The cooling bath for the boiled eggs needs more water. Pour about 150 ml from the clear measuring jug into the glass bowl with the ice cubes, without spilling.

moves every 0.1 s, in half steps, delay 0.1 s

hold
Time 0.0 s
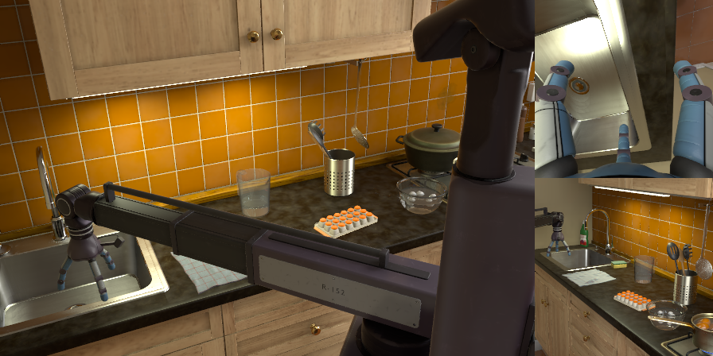C525 R375710544500600500463500407142t500418647i571541647m429541647e397649532

Rt500498499i502501499m498501499
Rt500490495i509505495m491505495
Rt500481488i517510489m483510489
Rt500477483i521512484m479512484
Rt500483485i517510486m483510486
hold
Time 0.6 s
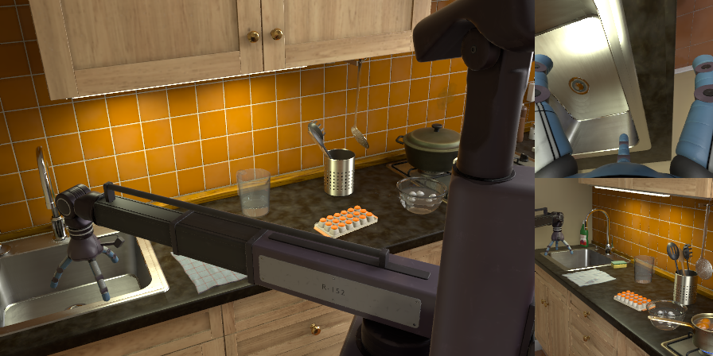C525 R375710544500600500463500407142t500396632i589551635m411551635e397649532

Rt500497497
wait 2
R500494500
R500480500e500480500
R500462500e500464500
R500448500e500452500
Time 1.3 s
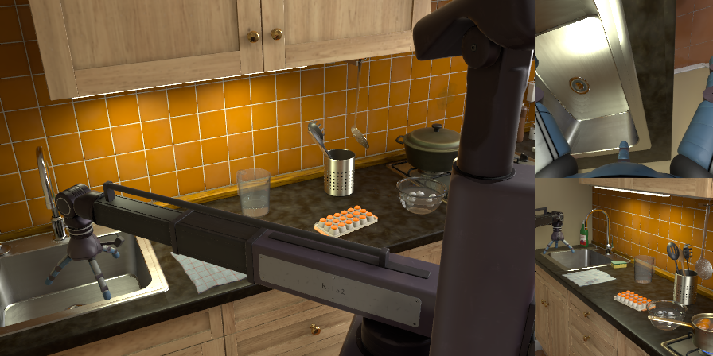C525 R375709544500600500463500407142t500391627i596555629m404555629e397648532

R500446500e500446500
R500454500e500454500
R500472500e500472500
hold
hold
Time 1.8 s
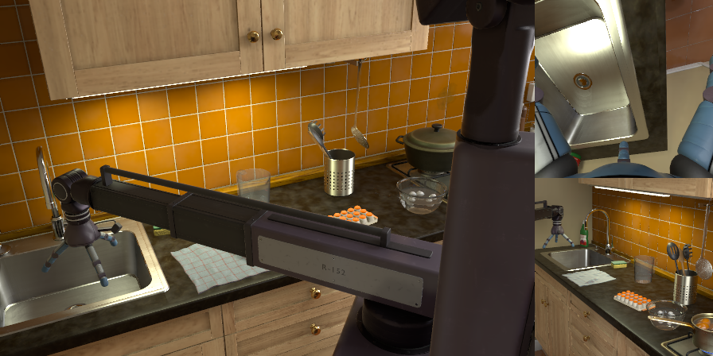C525 R375699544500600500463500407142t500391627i596555629m404555629e397637532

hold
R517500511502508500500t500505503i495497503m505497503
R535500523506516501500t500505504i495497504m505497504
R560500543512526504500t500505504i495497503m505497503
R578498560514534504500t500504505i496497503m504497503
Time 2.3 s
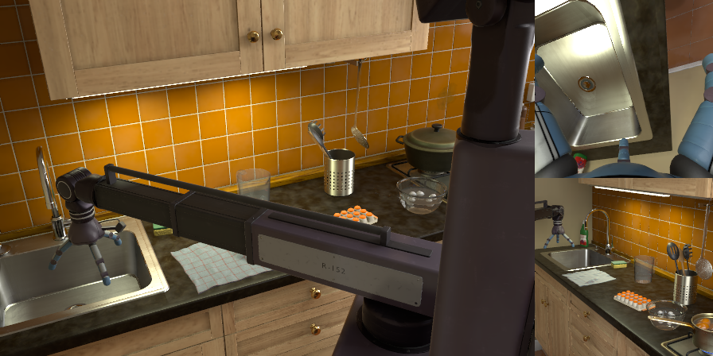C525 R378699547500600502458502409142t500395630i591553632m409553632e399637533

R588498576516540504500t500502501i497498502m503498502
R589496582516542504500t500511506i485491509m515491509
R589496586518540505500t500502501i499500500m501500500
R591494586518540505500
R591494586517540507500i506504496m494504496
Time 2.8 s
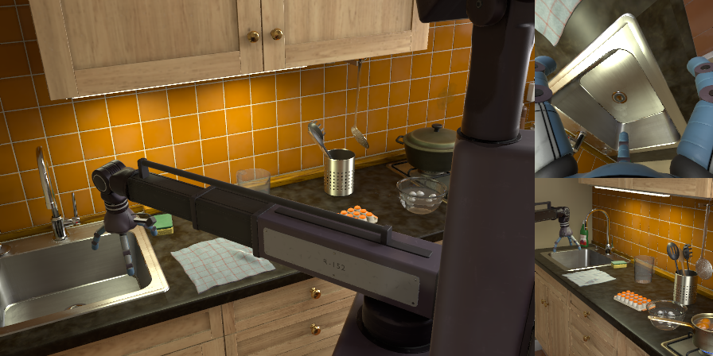C525 R397698564498599514433509427142t500402635i583548637m417548637e417637540

R592494588517540507500
R590492590517540507500
R590492590517540507500
R588490590517538507500
R590490590515538506500
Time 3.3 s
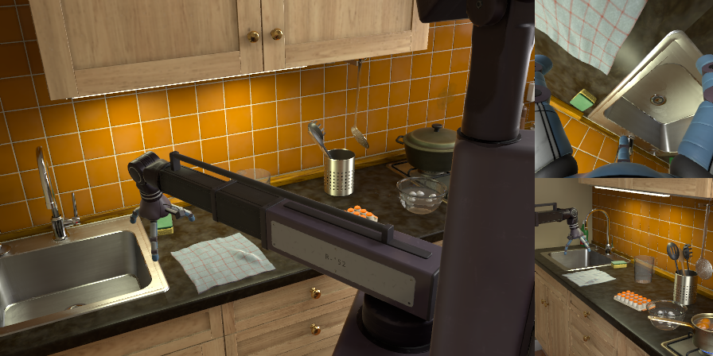C525 R420696587499596528411513456142t500400634i587551634m413551634e438637553

R590490590515536506500
R590490590517536507500
R590488590517536507500
R590486588517536507500
R590486588517536507500
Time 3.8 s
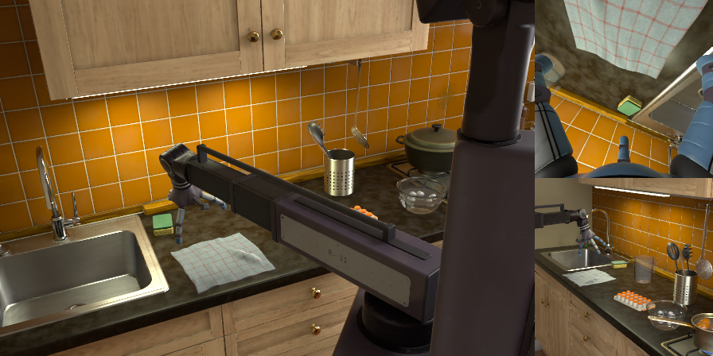C525 R438694606503592538403512481142t500400634i587551634m413551634e451637562

R590486588517534507500
R592486586517534509500
R592484586517534509500
R595484585517534509500
R591484582517532507500
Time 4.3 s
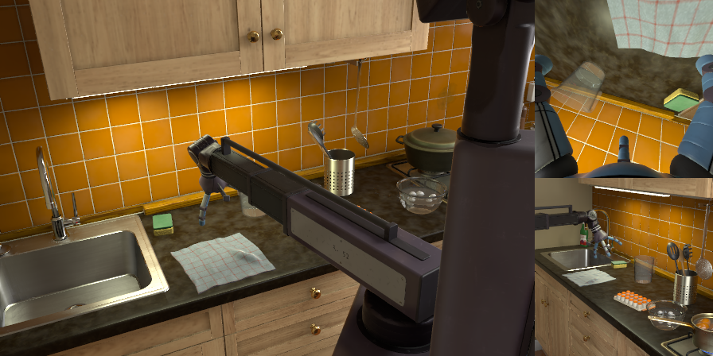C525 R458691626509587548401506509142t500400634i587551634m413551634e465637574

R577486570515526506500
R559488553512520504500
R534492529508512503500
R514496512
hold
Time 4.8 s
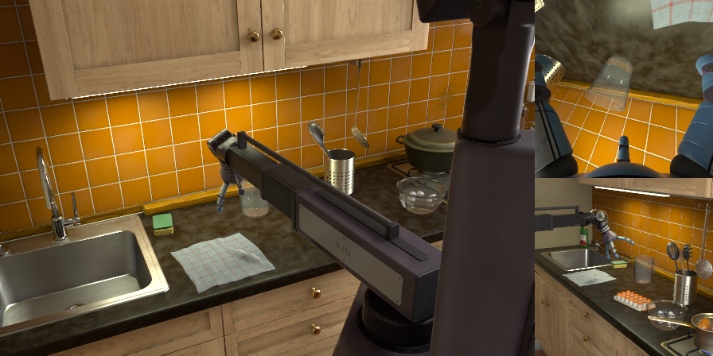C525 R473688639514583554403500526142t500400634i587551634m413551634e476637584

hold
hold
R501500520500504500500t500504504i495497504m505497504
R502500545500510500500t500510508i490494508m510494508
R509502578498516500500t500503502i495497503m505497503
R516504601496518499500t500514506i481489509m519489509
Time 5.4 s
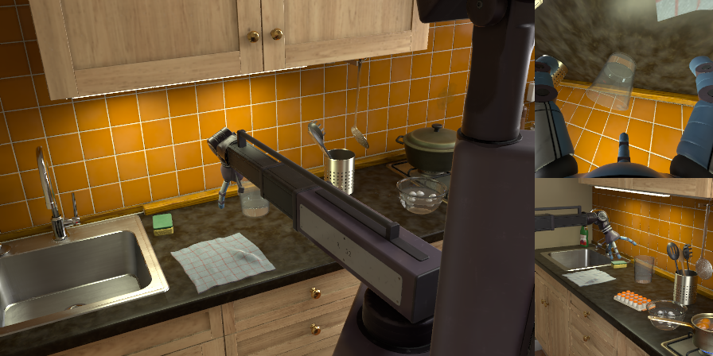C525 R473688644516583554404500529142t500406640i581547639m419547639e476637587

R526508613492516503500t500504503i498499502m502499502
R534514612487512504500t500501502
R536524596478508509500t500496499i503501500m497501500
R531530577472502512500t500499500i501500500m499500500
R521528552470500514500t500501500
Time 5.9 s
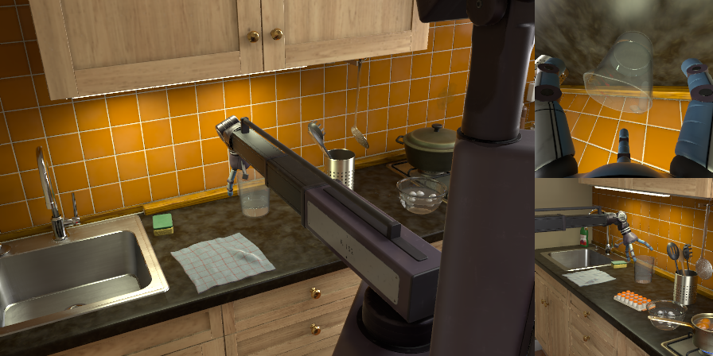C525 R479692667518588543408500539142t500410642i577544643m423544643e477637614

R514522530474500512500
R506516513478500509500
R503512507483500508500
R502508502487500506500
R500506502491500505500
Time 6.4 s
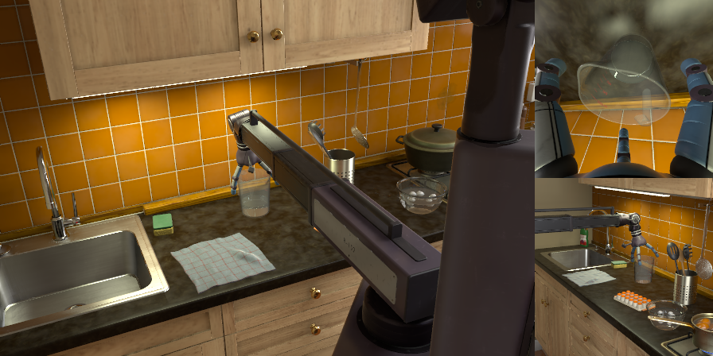C525 R481696672511596526408500539142t500411642i577544643m423544643e483637632

hold
hold
R500500500498500500500
hold
hold
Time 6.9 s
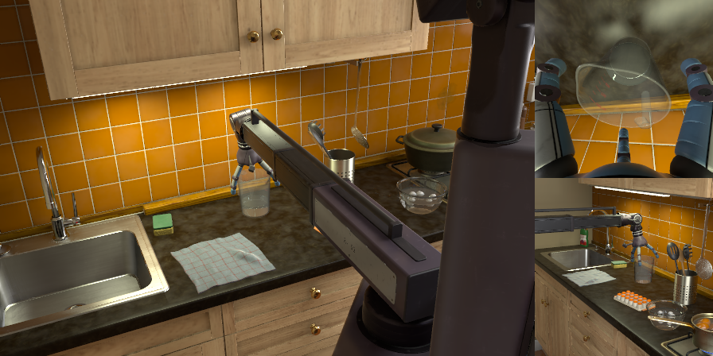C525 R481697672510597523408500539142t500411642i577544643m423544643e484637634

Rt500502502i498499502m502499502
Rt500504503i496498503m504498503
Rt500505503i495497503m505497503
Rt500505502i494497502m506497502
Ri495497502m505497502
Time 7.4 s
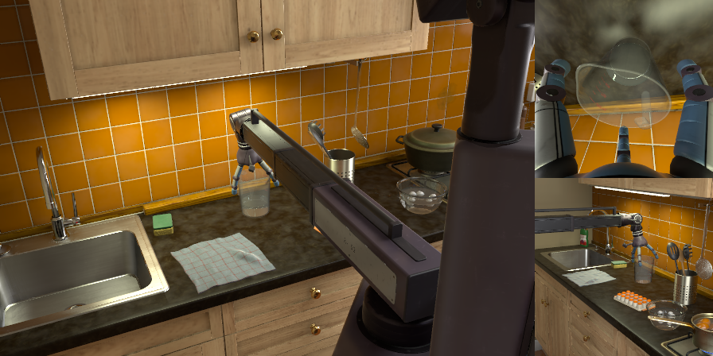C525 R481697672510597523408500539142t500415645i573542645m427542645e484637635

Rt500502501
Rt500502501i495497501m505497501
Rt500503500i496498500m504498500
Rt500505500i496498500m504498500
Rt500505500i497498500m503498500
Rt500505500i497498500m503498500
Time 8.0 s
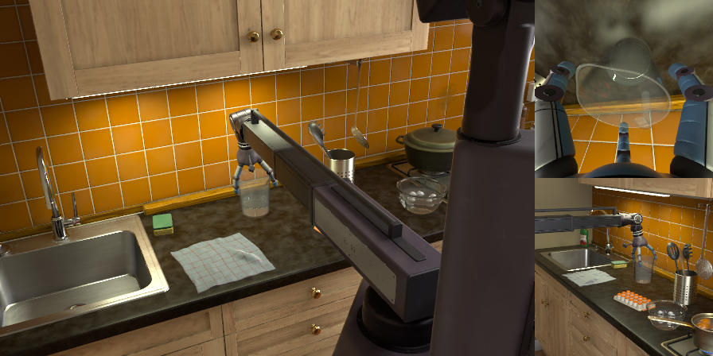C525 R481697672510597523408500539133t500424647i564537647m436537647e484637635

Rt500504500i497498500m503498500
Rt500504500i497498500m503498500
Rt500503500i497498499m503498499
Rt500503500i497499500m499501500
Rt500503500i497498500
Rt500504500i496498500
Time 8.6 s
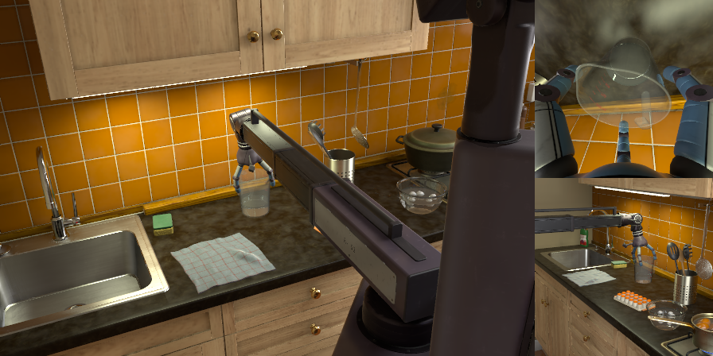C525 R481697672510597522408500539122t500431647i558533647m438536647e484637635

hold
Rt500503500i496498500m499500500
Rt500503500i501500500
Ri501501500
Ri494497500m505497501
Rt500513501i479488500m521489503
Rt500525500i466480497m534481501
Rt500529499i462478495m537479499
R500500500i462479494
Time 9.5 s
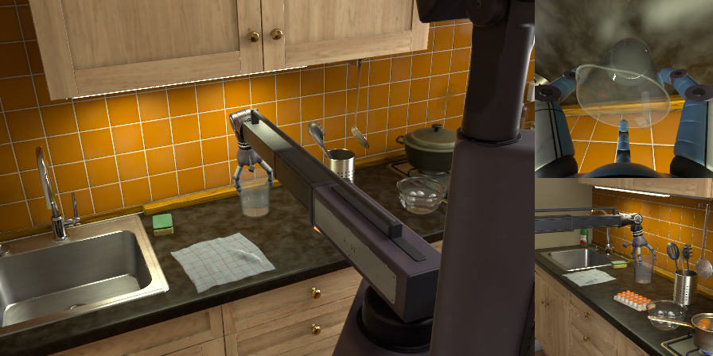C525 R481697672510597523408500539113t500437647i554531647m441534648e484637635

hold
Ri463478494
Rt500526499
hold
hold
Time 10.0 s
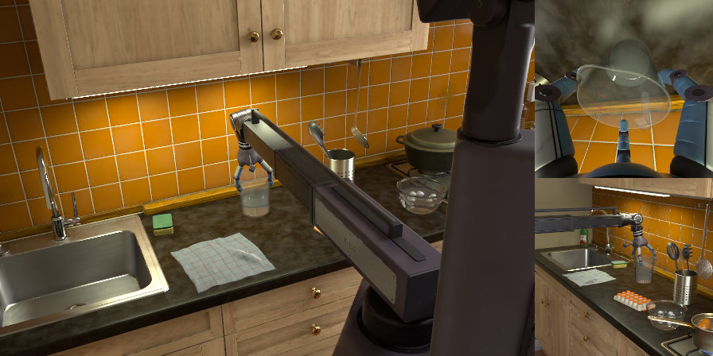C525 R481697672510597522408500539112t500438647i553531647m441534647e484637635

R498490500e500490498
R498472500e500472498
R500452500e501456496
R502440498e501446494
R500438498e501444494
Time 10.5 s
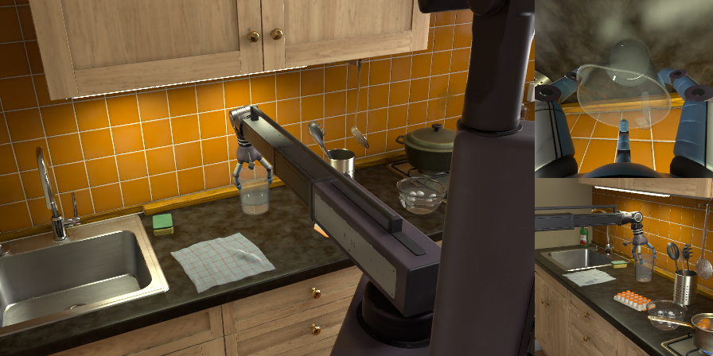C525 R481692672510597522408500539112t500438647i554531647m441534648e484631635

R500448498e501450496
R500464498
R500484498
hold
Ri463477494m535478499
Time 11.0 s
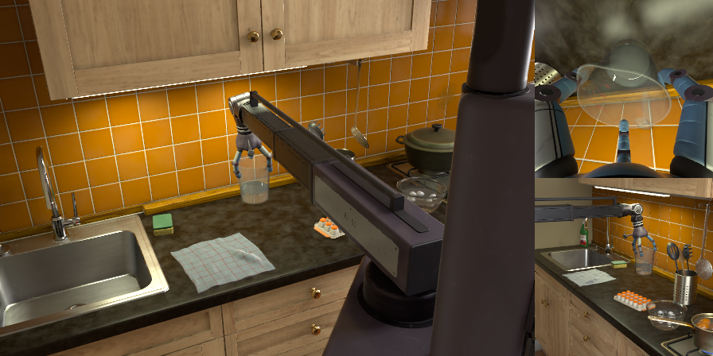C525 R481683672510597522408500539112t500438647i554531647m441534648e484624635

hold
hold
R517498492502494500500
R535498485502488500500
R560498474500480500500
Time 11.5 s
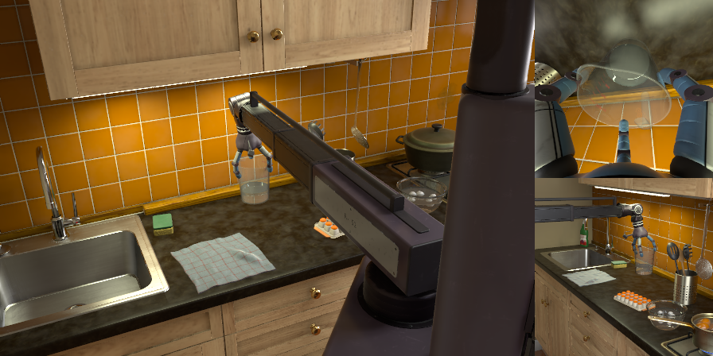C525 R482684672509597523407500537112t500438647i554531647m441534648e487624633

R578498467500474502500
R597498462502468502500
R611498460503464505500
R621496459507464507500
R625494462508466511500
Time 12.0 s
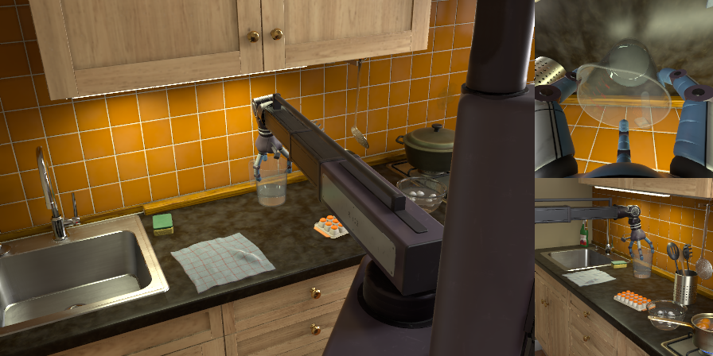C525 R499684665503597525402498518112t500438647i554531647m441534648e504624626

R624492466512468516500
R626488470511468520500
R625486474513468524500
R627482478512470526500
R626478482512472528500
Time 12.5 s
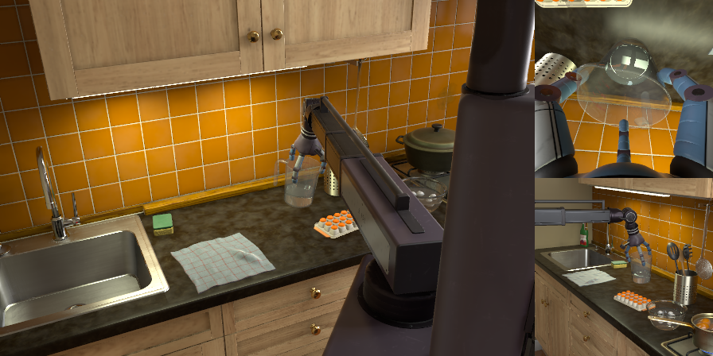C525 R527682659483594531401485492112t500438647i554531647m441534648e540624615

R627472486512472528500i463477494m534477499
R626468492510472530500
R626466496510474532500
R623464500509476534500
R621460504507478535500
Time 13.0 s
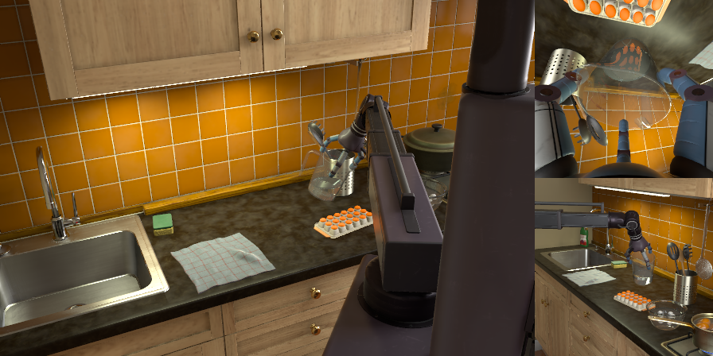C525 R555676656456584531411466469112t500437647i554531647m441534648e578624612

R620456507505478535500
R619452513505478535500
R619450517503480535500
R614450521503482533500
R608452524502484531500
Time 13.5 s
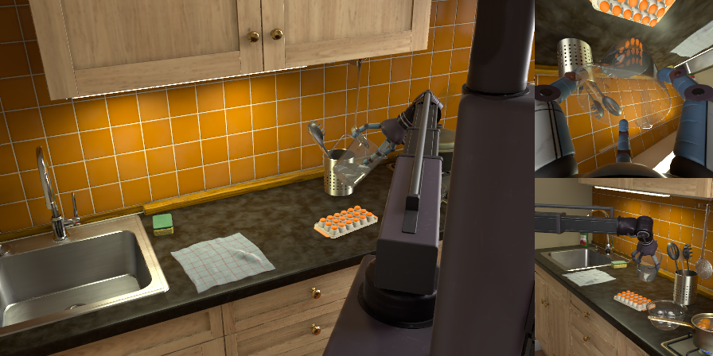C525 R581666659431568525430446454112t500437647i554530647m441533648e615624619

R597456524500486526500
R583462524499490522500
R568468522499492518500
R552474518500494514500
R538480514501496510500
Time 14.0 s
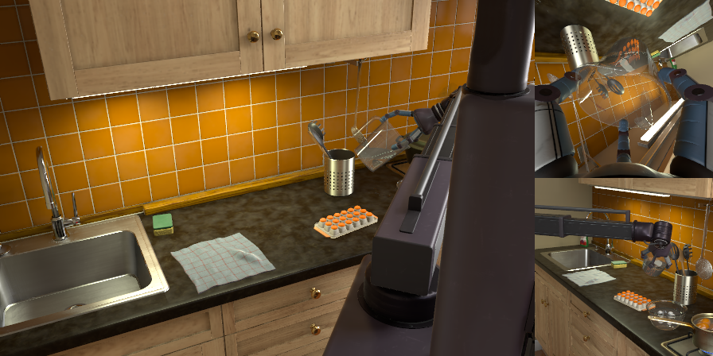C525 R601657664417554517446434447112t500437647i554530647m441533648e642624630

R523488509
R510492503499500504500m533477498
hold
hold
hold
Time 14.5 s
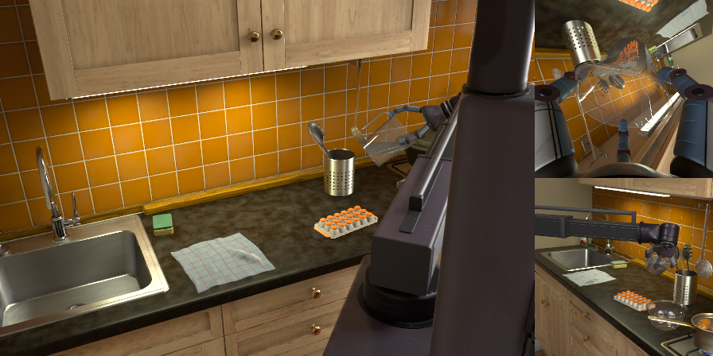C525 R607655666415550516450432447112t500437647i555530647m442533648e648624634

hold
Rt501528499m532478499
hold
hold
R498496498499500504500
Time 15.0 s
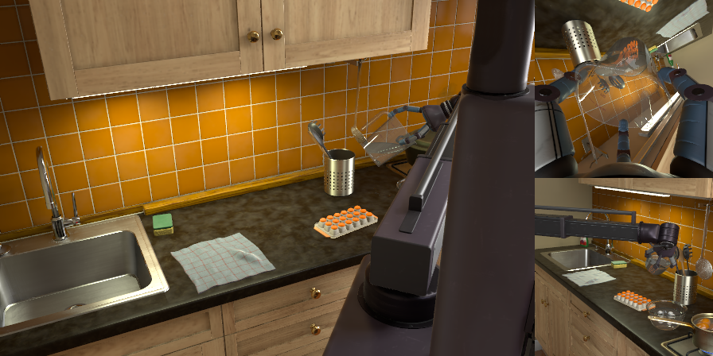C525 R607655666415550516450432447112t500437647i555530647m442533648e648624634

hold
hold
Rt501528499m531477499
hold
R500500500
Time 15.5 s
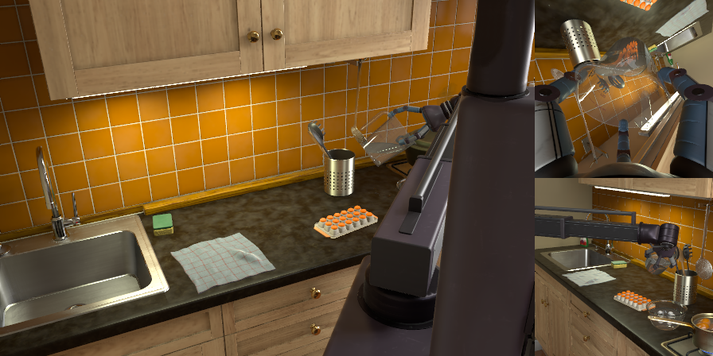C525 R606655666414549516451431447112t500436647i555530647m442533648e648625634

R500510500e502512500
R500526500e502528500
R500544500e500542500
R500558498e498552500
R500566498e496554499
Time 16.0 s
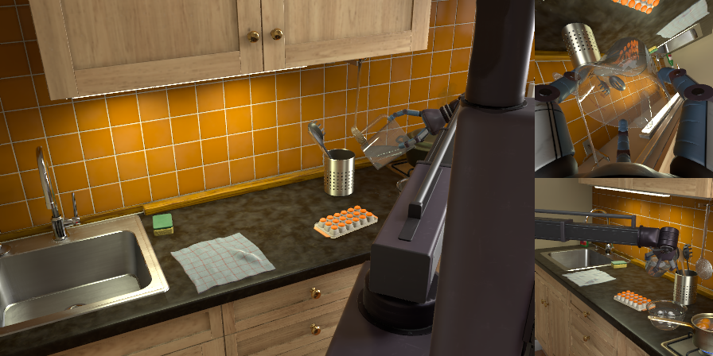C525 R606659666415549516450431447112t500436647i554530647m441532648e648629634

R500564498e498554500
R500560500501500504500e500554500
R500558500e500554500
R500554500e502554500
R500552498e502554500
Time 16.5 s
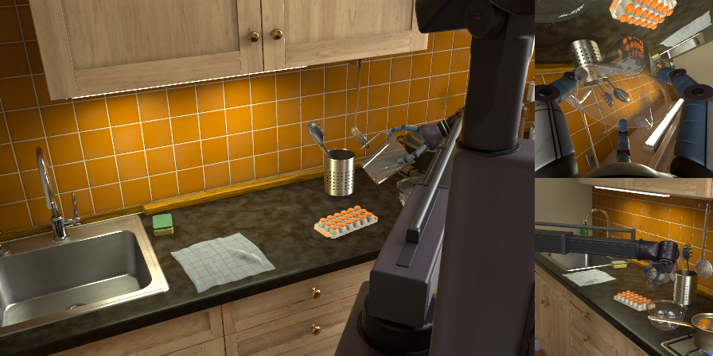C525 R606673666416551516449432447112t500436647i554530647m441532648e647641634

R500544498e506554499
R502532498e504542499
hold
hold
hold
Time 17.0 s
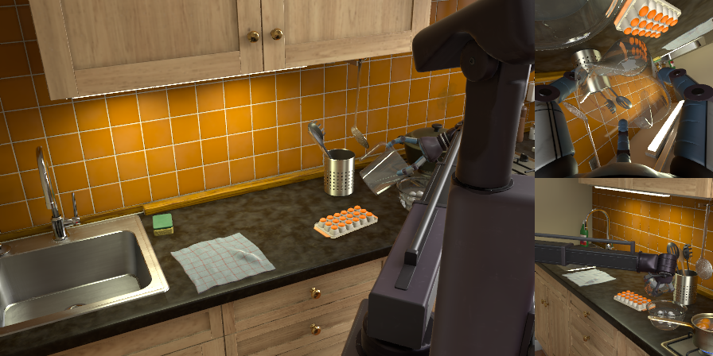C525 R606683666415550516450431447112t500436647i554529647m441532648e648652634

hold
hold
R502486498499500508500
R506476499498498514500t501528499i463478494m530478499
R508466499499498518500
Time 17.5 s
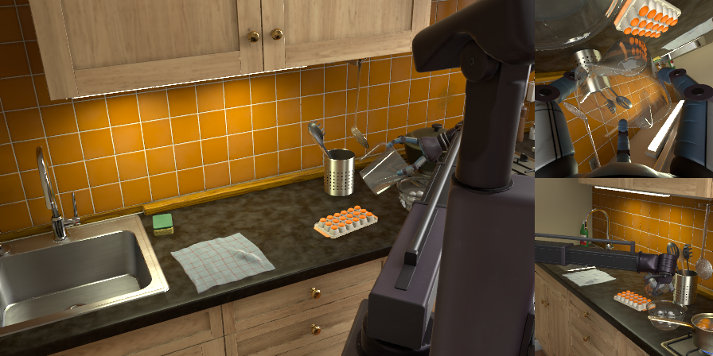C525 R606682666414549516451431447112t500436647i554529647m441532648e648652634

R510462497499498522500
R510458497499500522500
R512458498497500522500
R512462500499498520500
R510466499497498518500
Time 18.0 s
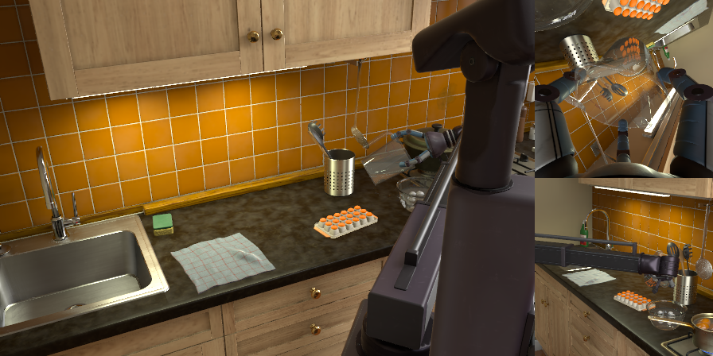C525 R608674666408536514462424448112t500436646i554529647m441532648e654652635

R506472499498498514500t500531498i460479492m539480496
R504480499498498512500
R502486498
hold
R500492498
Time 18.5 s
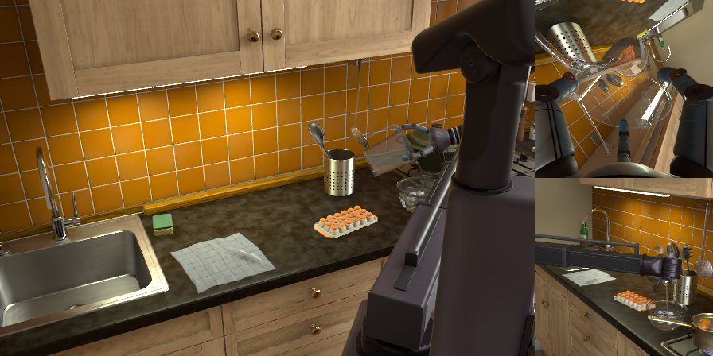C525 R610669666405528513470420448112t500437646i555530647m442533647e657652636

R500492500500500502500
R500492500
R500492500
R500492498499500504500
hold
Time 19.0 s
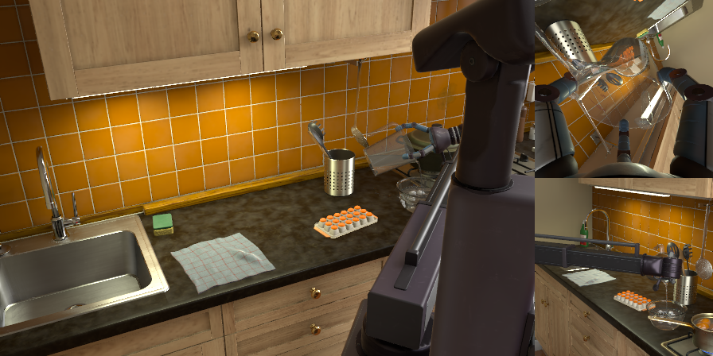C525 R610669666405527512470420448112t500437646i555530647m442534647e657652636

hold
hold
R500496500
hold
hold
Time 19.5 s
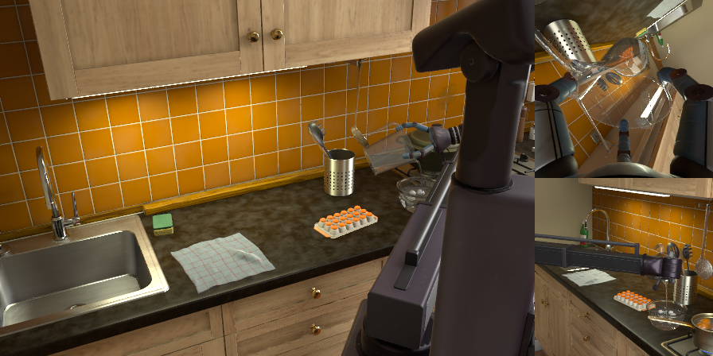C525 R610668666404527512471419449112t500437646i555530647m442534647e657652636

hold
hold
hold
R500494500502500502500
hold
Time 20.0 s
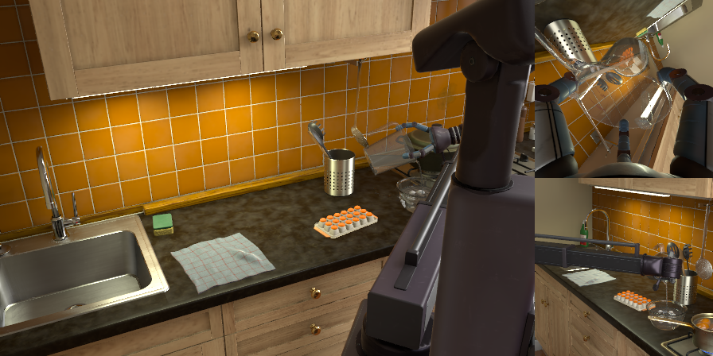C525 R610668666404527512471419449112t500437646i555530647m442534647e657652636

R502492498501502504500
R502492498501502504500
hold
R500494500502500502500
R500494500502500502500
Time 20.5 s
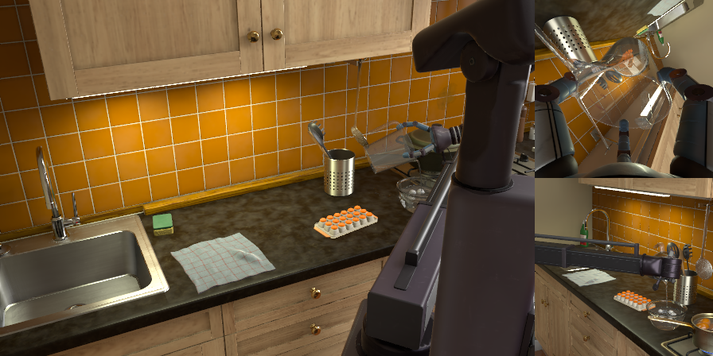C525 R610667666404525513472419448112t500437646i555530647m442534647e658652635

R500492500504500503500
R500492498
R502492498501500504500
hold
hold
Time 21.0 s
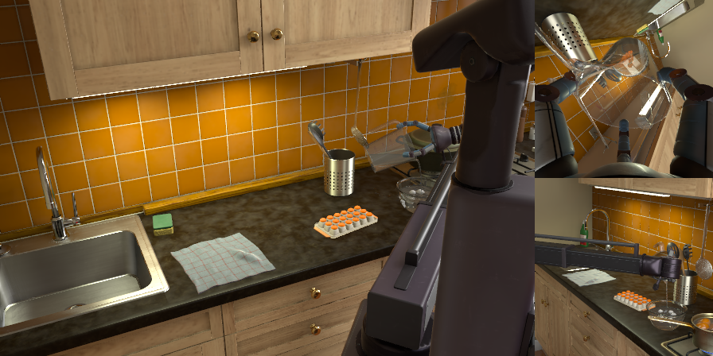C525 R610667666404524514472420447112t500437646i555530647m442534647e658652635

R500494500
hold
R500494500501500504500
R500494498
R500494498
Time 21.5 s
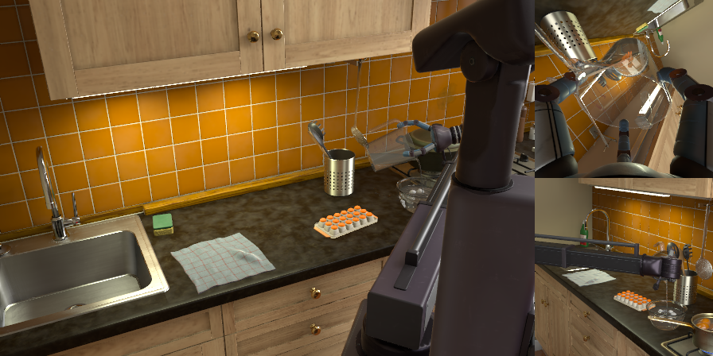C525 R611666666404523514473420447112t500437646i555530647m442534647e658652635

R500492498
hold
R500494500500500502500
R502496500
hold
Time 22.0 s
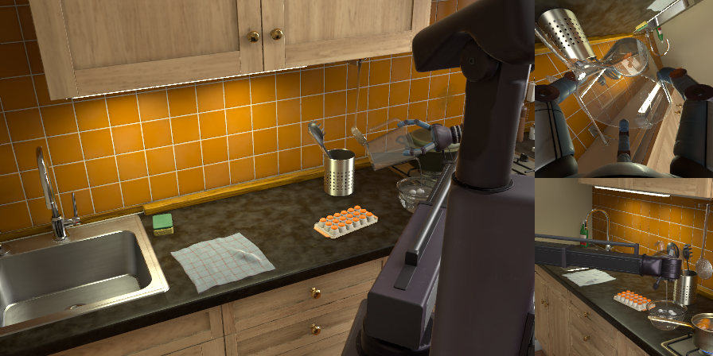C525 R611665666403522514474420446112t500437646i555530647m442534647e658652635

R500494498
R500494498499500504500
hold
hold
R500496500
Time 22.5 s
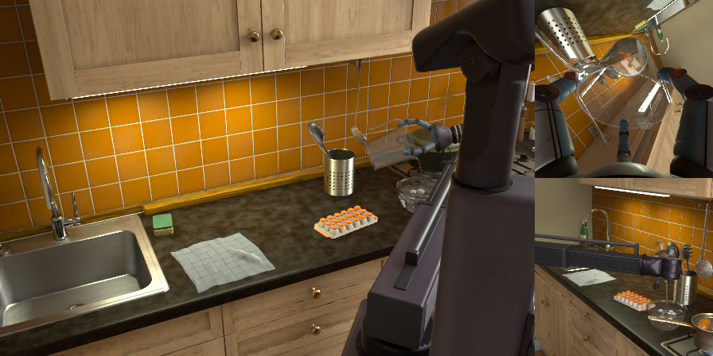C525 R611665666403521514475419447112t500437646i555530647m442534647e659652635

hold
R500494500
hold
hold
hold
